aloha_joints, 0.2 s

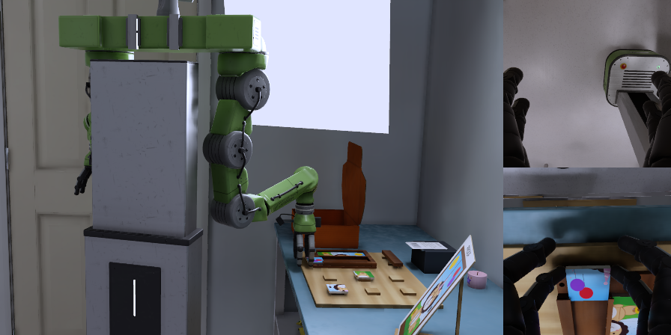R joints 33 -18 14 110 130 133 82, 314 -352 32, 1 -2 -100, 96 27 0, 63, tips 18 -39 147, 18 39 147, -18 33 149, -18 -32 149. L joints 36 -40 89 65 61 -149 116, 355 393 187, 0 0 -100, 0 -100 0, 126, tips 18 74 147, 18 -74 147, -18 -74 147, -18 74 147. Torso joints 778. Base. Camera -1335 -558 560, 96 22 -14, 23 -97 3
[0.620, -0.699, 1.548, 1.128, 1.068, -2.606, 2.019, 1.00, 0.018, 0.074, 0.147, 0.018, -0.074, 0.147, -0.018, -0.074, 0.147, -0.018, 0.074, 0.147, 0.577, -0.310, 0.241, 1.920, 2.277, 2.322, 1.433, 0.50, 0.018, -0.039, 0.147, 0.018, 0.039, 0.147, -0.018, 0.033, 0.149, -0.018, -0.032, 0.149, 0.778, 0.000, 0.000, 0.000]

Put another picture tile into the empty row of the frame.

[0.620, -0.699, 1.548, 1.128, 1.068, -2.606, 2.019, 1.00, 0.018, 0.074, 0.147, 0.018, -0.074, 0.147, -0.018, -0.074, 0.147, -0.018, 0.074, 0.147, 0.582, -0.313, 0.243, 1.923, 2.283, 2.327, 1.426, 0.53, 0.018, -0.042, 0.147, 0.018, 0.042, 0.147, -0.018, 0.035, 0.149, -0.018, -0.034, 0.149, 0.778, 0.000, 0.000, 0.000]
